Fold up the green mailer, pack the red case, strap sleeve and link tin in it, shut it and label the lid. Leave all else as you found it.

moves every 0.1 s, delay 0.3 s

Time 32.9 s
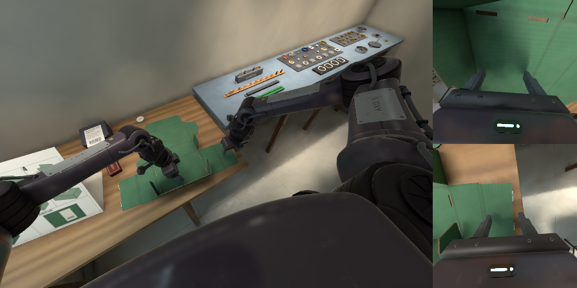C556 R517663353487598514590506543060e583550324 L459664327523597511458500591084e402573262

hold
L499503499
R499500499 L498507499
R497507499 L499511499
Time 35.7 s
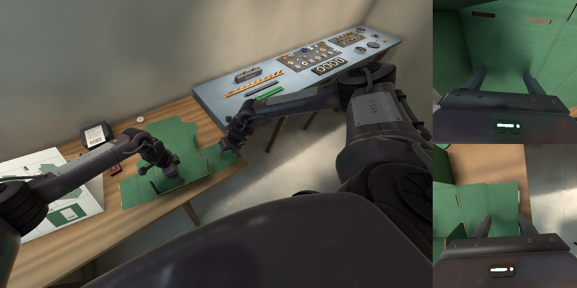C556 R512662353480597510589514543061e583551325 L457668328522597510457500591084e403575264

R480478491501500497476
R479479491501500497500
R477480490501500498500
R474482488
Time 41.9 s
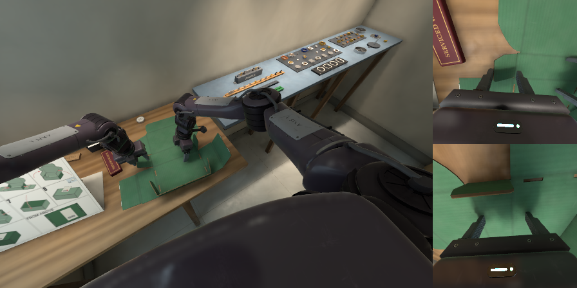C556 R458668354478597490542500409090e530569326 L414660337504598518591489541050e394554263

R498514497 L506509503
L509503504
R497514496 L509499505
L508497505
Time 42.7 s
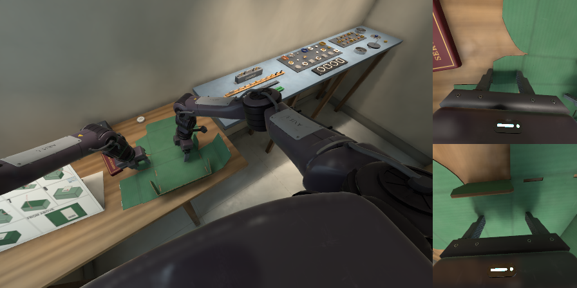C555 R459668354478597490542500409090e531569326 L415667337505598518590488542051e396558264

L514482507500501499500
L517482509499501501500e508487508
R498513496 L519485510498500503500
R499513497 L521490510497499505500
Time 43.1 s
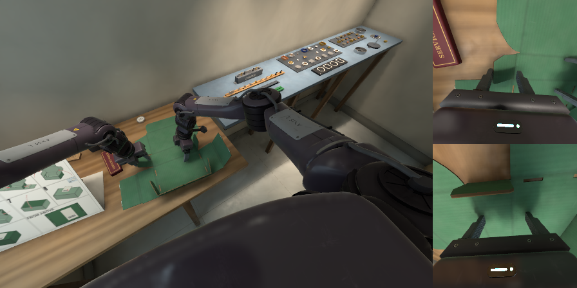C555 R458668354478597490542500409090e531570326 L418659338505598519590487541051e395554264

R500514498 L522496511498500504500
R501514498 L523501511
L521508510
R501514498 L518513509
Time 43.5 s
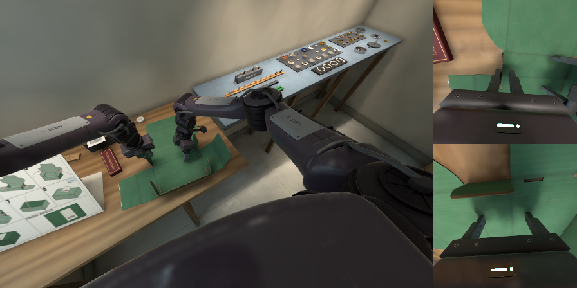C556 R458668354477597490542500409090e531569326 L427654342500599516591494542020e402551271

L515517507
L512518506
L508516504
L505514503
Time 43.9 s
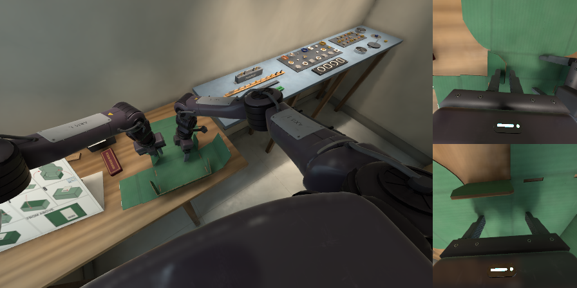C556 R458668354477597489542500409090e532569326 L435659346500599515591494542019e410556275

L502508501
L499501500
L494490498
L489481496
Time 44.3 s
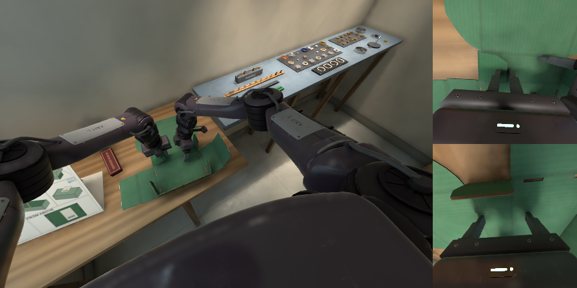C556 R458668354477597489542500409090e532570326 L438665347500599515591494541019e414559277

L483479493
R501512498 L477481490
R501502498 L473488488
R502492494500500500494 L473492488500500500540
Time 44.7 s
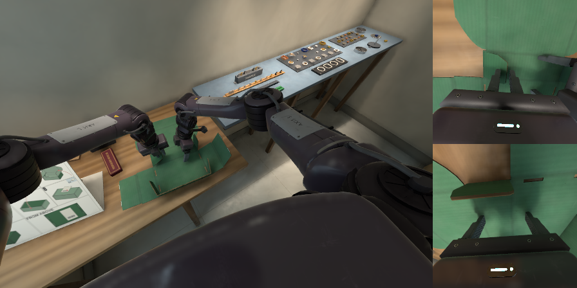C556 R458668354477597489542500409090e532570326 L434658346500599516591494542019e408555274

R505490474 L484485492
R509491453e527499506 L493476492
R512494442 L486483480500499502500e486488489
R510495446 L471498465499499504500e479491480
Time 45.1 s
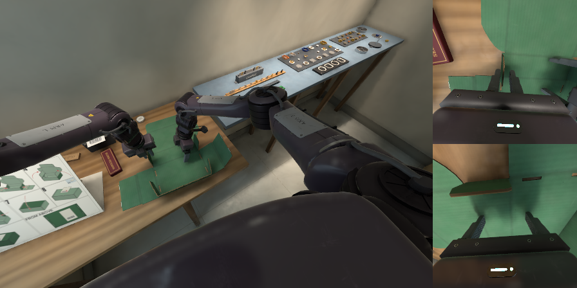C556 R460666348477597489542500409090e539569326 L425653340500599515591494542019e401550266

R505498466 L466509458499500504500
L468513456500500503500
L478516454501500500500
L487518453502500498500
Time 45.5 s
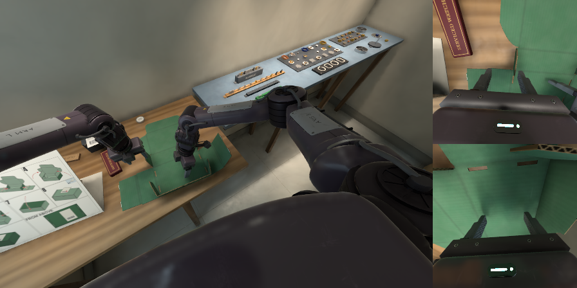C556 R463664328476597490542501409084e548570328 L414650328495599515591498542059e390546258

L492518452502500497500
L495517454502500497500
L498515472
R501500499 L499512491
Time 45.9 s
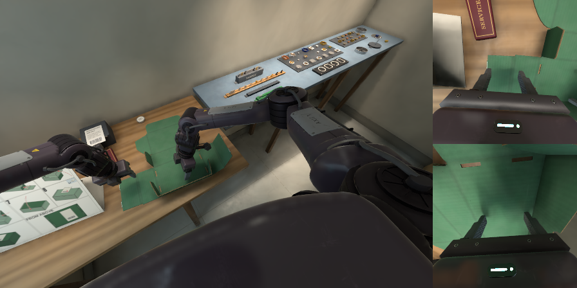C556 R464665328477597489542500409084e549570327 L407658308497598517591495542059e380548240

L500507500
hold
hold
hold
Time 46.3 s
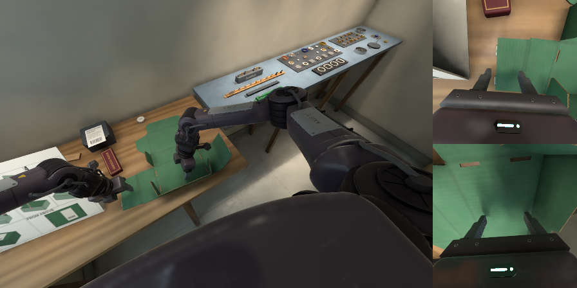C556 R464665328477597489542500409084e549570328 L406663301498598518591494542059e378550235

hold
hold
R501504500 L501500500
R500508499 L501501500
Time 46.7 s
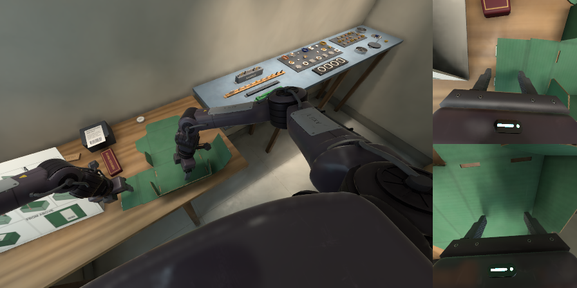C556 R464665328477597489542500409084e549570327 L406663301498598518591494542059e378550235

R501511498 L502508499
R501512499 L503514499
R501511499 L504513500e504505510
R501513499 L504509502
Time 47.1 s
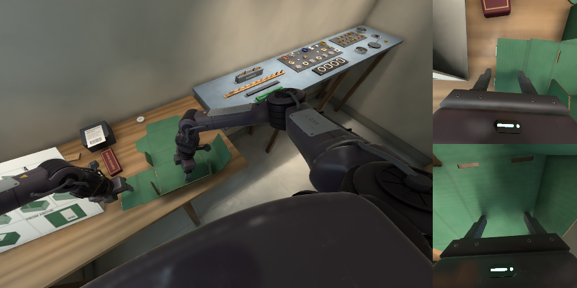C556 R463668328477597489542500409084e548571327 L406665301498598518591494542059e378551235

R500514499 L505505503
L506502503
R499514498 L506500504
R498514498 L507498504
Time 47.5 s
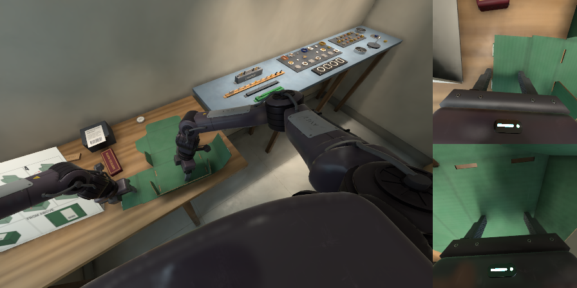C556 R462668329476597489542500409083e546572328 L407669302498598519590494542059e379553240

L508489505
L511478506
L515473508
L517474509502501498500
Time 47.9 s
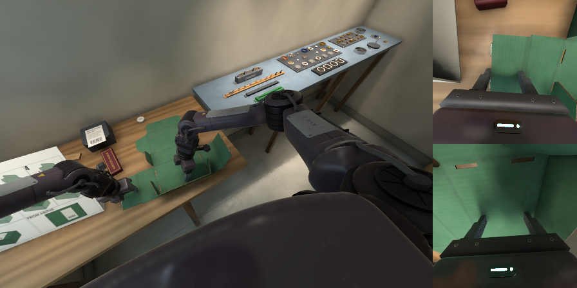C555 R463668329478597490542500409083e546572328 L408667303497598518590496542061e379553241

L508484505503501496500
L496496499503501493500
L487512495503501493500
L485523494503501494500
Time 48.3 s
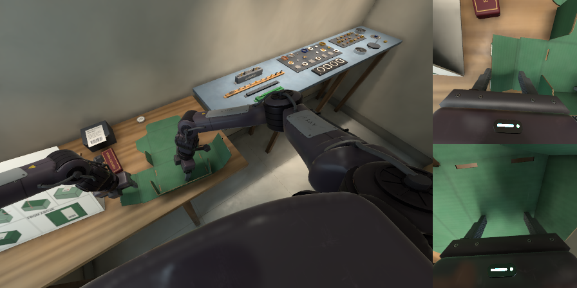C555 R462668329478597490542500409083e545572328 L410657304498598519591494542060e378549239

L491524496502500496500
L499517500e501506502
L507508504501500499500e502503506
L512499506e502499507
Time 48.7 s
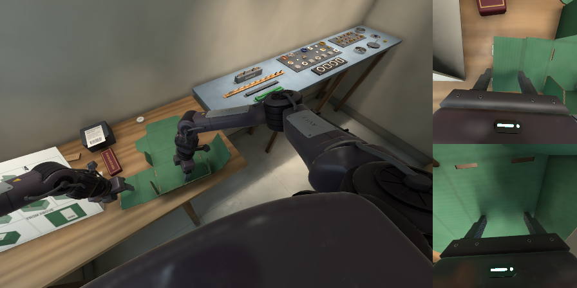C555 R462668329477597490542500409083e545572328 L406665302506597522590486541059e376552233

L512487506
L514476507
R498513498 L518473508500501500500
R499513498 L520474509499501501486
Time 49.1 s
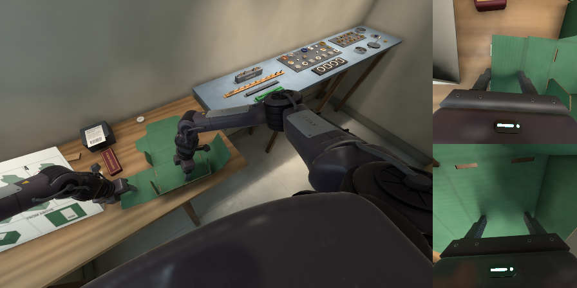C555 R463668329478597490542500409083e546572328 L408665303505597522590486542061e377552235

L522476510498501502500
R500513499 L522478510499500502476
L521479510499500502500
L522480511499500502500
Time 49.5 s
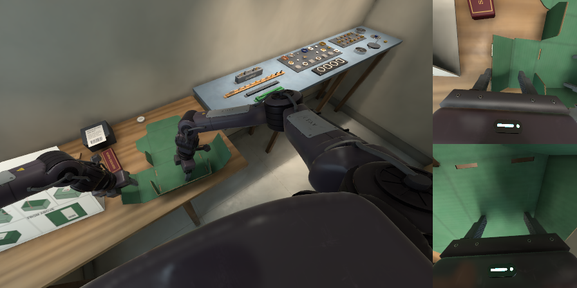C555 R463668329477597490542500409083e546572328 L414654306501598520590490541060e378547239

L526482512
L529485514e514492525
L530490514
L530494514500500500500
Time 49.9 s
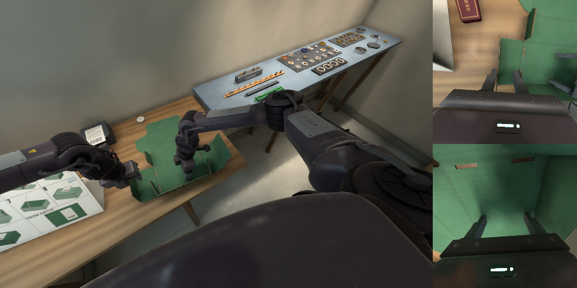C556 R463668329477597489542500409083e546572328 L424645310498598519591493542036e382544247

L529499514
L527504513
L523507511
L517506508
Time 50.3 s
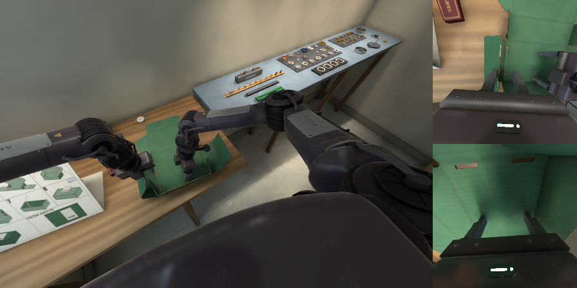C556 R463668329477597489542500409083e546572328 L437642316498598519591494542036e389543258

L503496502
L489485495
L480476491
L477472490
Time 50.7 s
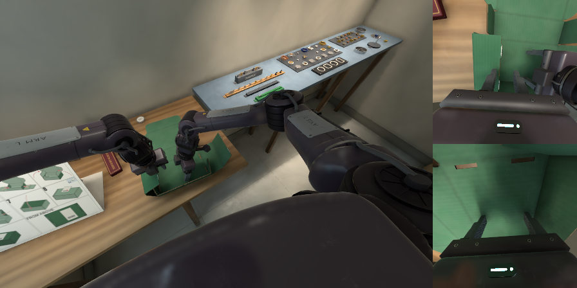C556 R462668329476597489542500409083e546572327 L443643319498598519591494542036e393544262

L482471493
R501512499 L489475498499497500540e496486492
R501501499 L489492512495479498540e507496509
R499490498 L487509524492459496540e517506523
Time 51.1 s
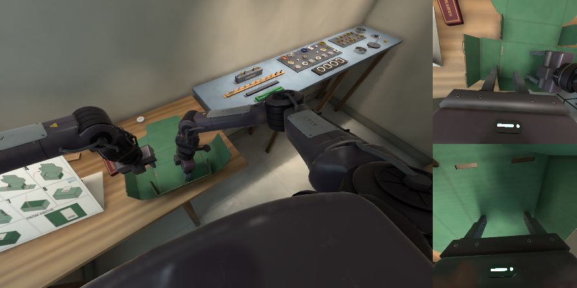C556 R463668329477597489542500409083e546572328 L435631315499598519591493542036e387538254

R488487494 L488516528490451495540e523508529
R479491489 L489516527491450495540e526507529
R485496489 L489519524492449496539e528509528
R495498494 L488524523493448498500e530518528
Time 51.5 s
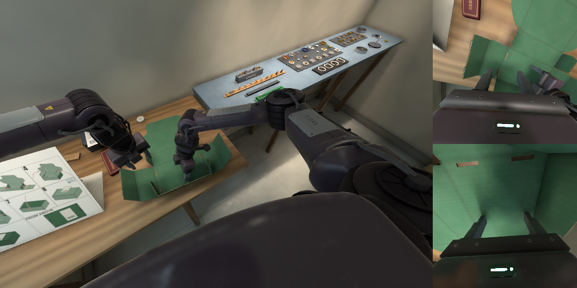C556 R461665327477597489542500409084e546570326 L430632323497600507558496581069e393538260

L489527524494447499500
L491529522494451500500
L494523513496470500500e529521517
L498514504500490501500e515506509
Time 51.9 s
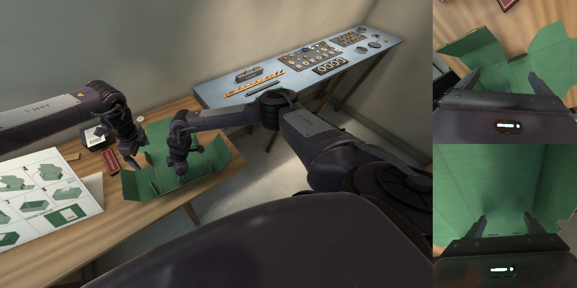C556 R457664325477597489542500409084e543571327 L425643334502600495483506598108e406546271

L499504499
L499500497501500500500
hold
hold
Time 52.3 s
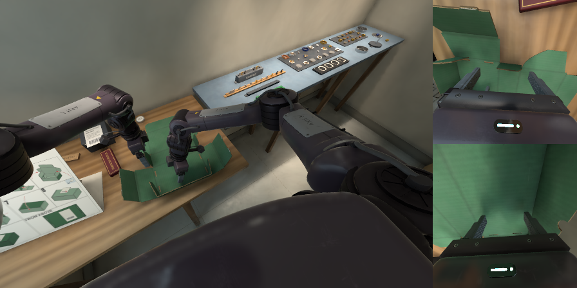C556 R457664324477597489542500409084e543571326 L424650338503600492458509590108e412550275

hold
hold
R501503500 L501509499
R501508501 L501519500
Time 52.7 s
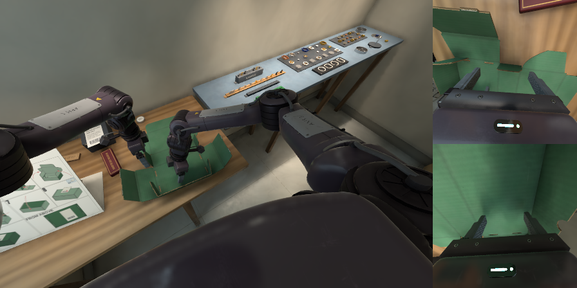C556 R457665324477597489542500409084e543571326 L424650338503600492458509590108e412551275

R500511500 L501524498
R500512500 L502521496
R501511499 L503513491
R501513499 L504505489
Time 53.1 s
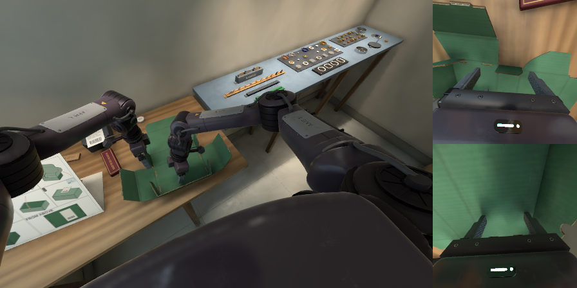C556 R457668325477597489542500409084e542572326 L424657338504600492458509590108e415555276

R501514499 L503498491
L503494493
L503492492
L504490490
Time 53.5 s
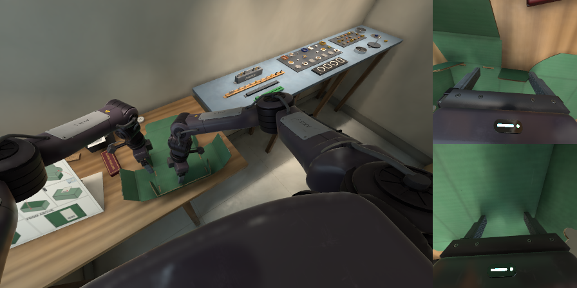C556 R456668326476597489542500409084e540573326 L424660336503600493458507590109e412557276

L505488487
L507487484
L508489480
L509491478
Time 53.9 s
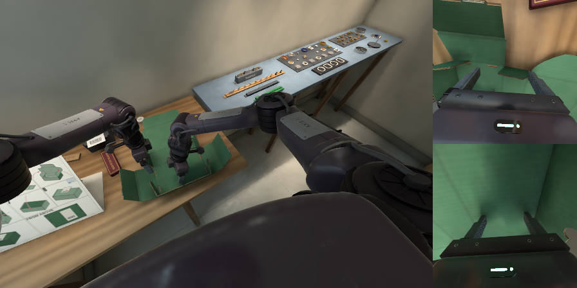C556 R456668326476597489542500409084e540573326 L426655334502600494458506590109e407553273

L510494477
L510497476
L509500476
L508502478
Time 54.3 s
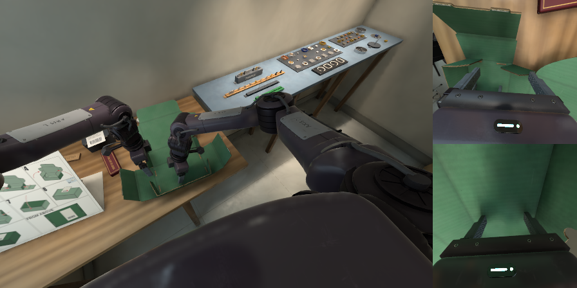C556 R456668326476597489542500409084e540573326 L429650327502600495457506590109e401550269

L507504480
L506506484e498501498
L503509488500500500500
L500511491502500501500
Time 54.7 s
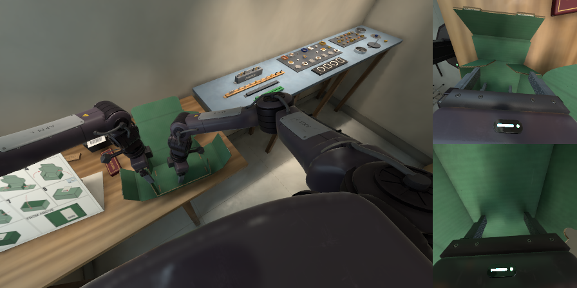C556 R456668326476597489542500409084e540573327 L432649319502600495458506590108e396550265

L500512493502500501500
R502510499501500499473 L500513494500500501480
R509493500503498499500 L501514494
R517472503506497500500 L502515493
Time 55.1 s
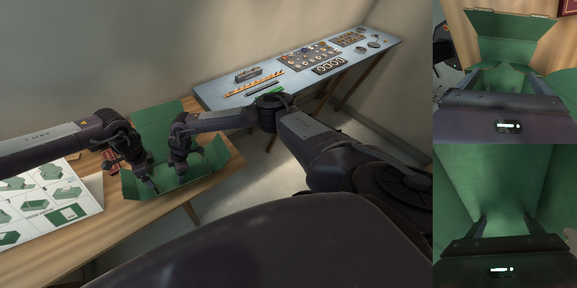C555 R456668327476597489542500409084e540573327 L433650317500600500457500590108e394550264

R519454505508496501500e528475510 L505514494
R522450506509494500500e524470509 L508512496
R527455511512487498500 L510512497
R532462517515478496500 L509512497
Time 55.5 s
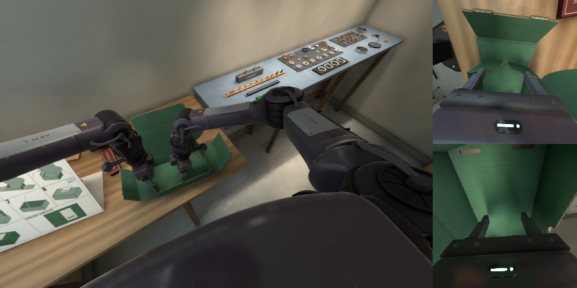C556 R462657327477597496546507411057e549567329 L434650316499600499457500590087e395550262

R536468523517472495500 L506512496500500499500
R539472525519468494500
R540474526520467493500
R540477526519467493500
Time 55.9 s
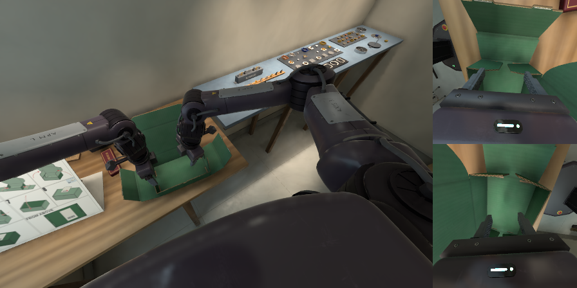C556 R475640334480597511570522432057e560554331 L436650317500600499458501591087e396550264

R541485527518468491500e539485487
R544494528517470490500e540488484 L501512493
R544500527515471489500
R545504526515471488500
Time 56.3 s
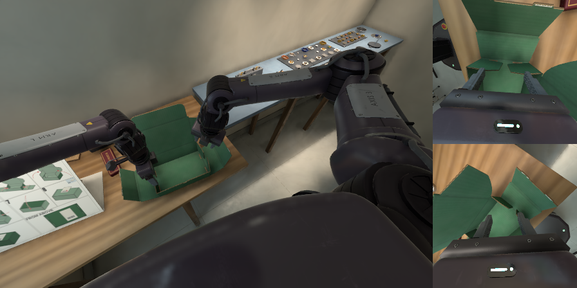C556 R493631346480594529595526481057e578546327 L436650317500600499457500591087e396550264

R545505527515471488500
R541508525514474490500
R523520519512484495500
R505533513510494500500
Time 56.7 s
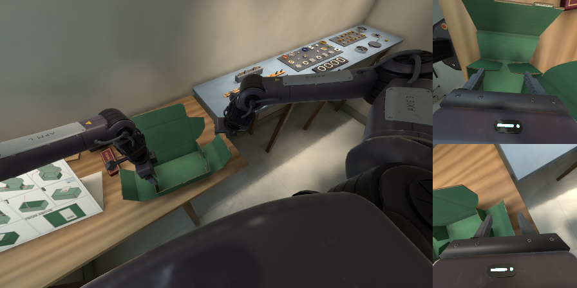C556 R513631358480589542596508528057e597545316 L436650317500600499457500591087e395550264

R495539505506499501500
R491536498e486510513
R483520491e483507514
R475502487e481504514
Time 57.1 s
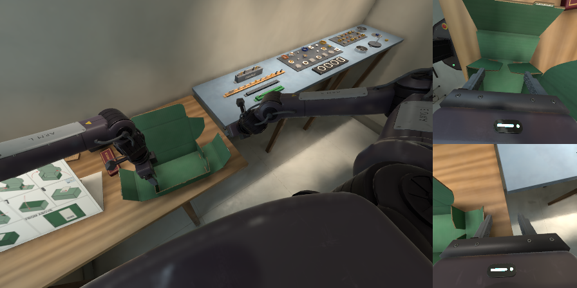C556 R519644365477583551591500542057e600550312 L436650317500600499457501590087e395550264

R471491486e480500515
R470486486 L500512493499500500475
R469484486 L500513493
R469485485 L500514493
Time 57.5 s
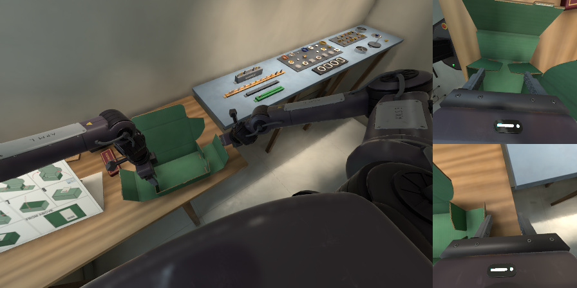C556 R510648361477583551591500542056e593552318 L436651317500600499457501590087e395550264

R470490486
R474494487 L500511494500501500481
R484496492
R494498496
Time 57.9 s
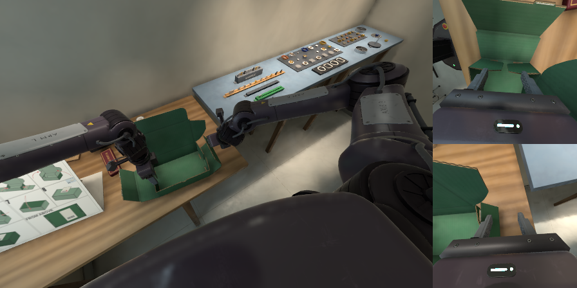C556 R497642355477583551591500542056e583552324 L436652316500600499457501590061e396551264

hold
L501507494
hold
hold
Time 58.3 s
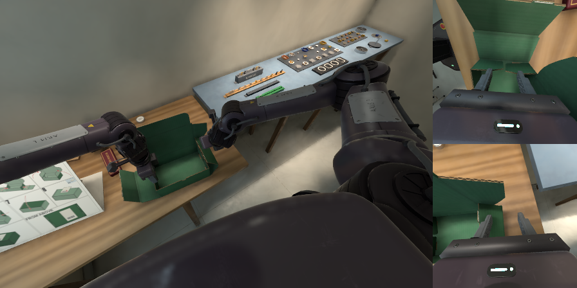C556 R494641353477583551591500542056e580552325 L436652317499600500458500591055e396551263

hold
L501507494499500499512
hold
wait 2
R497501499
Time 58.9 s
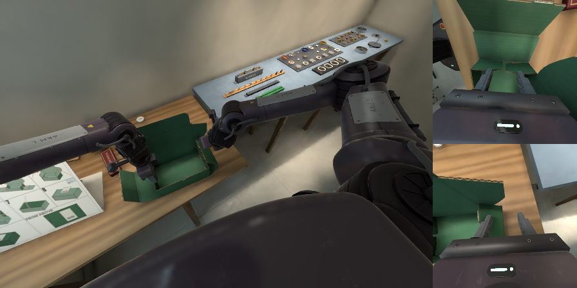C556 R494641353477583551591500542056e580552325 L436652317500600500458499591057e396551263

R489502494
R480504490
R478509490
R481512491e477507507
